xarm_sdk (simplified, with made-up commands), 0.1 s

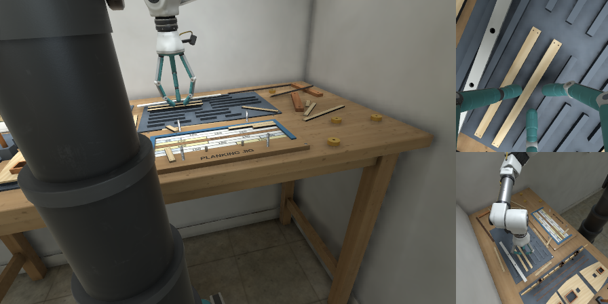R 508 -149 857, 8 -1 -100, -99 10 -8, 29, tips 0 -21 200, 18 10 200, -18 10 200. Base. Camera -240 -78 1070, 84 -25 -49, -32 -95 -6
arm.set_servo_cartesian([508.4, -148.5, 857.0, -175.1, 0.1, -95.8])
arm.set_gripper_position(141)
arm.move_thumb(0.0, -21.0, 199.8)
arm.move_index(18.3, 10.4, 199.7)
arm.move_middle(-18.1, 10.1, 199.9)
base.move(0.0, 0.0, 0.0)

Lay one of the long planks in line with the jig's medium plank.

arm.set_servo_cartesian([509.6, -148.5, 847.4, -175.0, 0.1, -95.7])
arm.set_gripper_position(142)
arm.move_thumb(0.0, -20.8, 199.9)
arm.move_index(18.3, 10.5, 199.6)
arm.move_middle(-18.2, 10.1, 199.9)
